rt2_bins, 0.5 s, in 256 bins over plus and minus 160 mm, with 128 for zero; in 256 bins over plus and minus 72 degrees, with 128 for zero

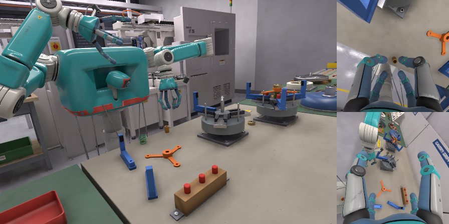R 368 -79 399, 40 79 -46, 85 -51 -15, 126, tips 0 -73 123, 72 0 123, 0 72 123, -72 0 123. L 356 137 120, 16 -4 -99, 94 -30 17, 37, tips 0 25 123, 25 0 123, 0 -26 123, -25 0 123. Base. Camera 979 -412 330, -73 62 -27, 66 74 -9

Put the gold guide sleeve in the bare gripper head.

0 128 128 128 128 128 128 0 128 128 128 128 128 128 128 128 128 128 128 128 114 111 83 126 128 121 179 128 128 128 128 128 128 128 128 128 128 128 128 128 128 128
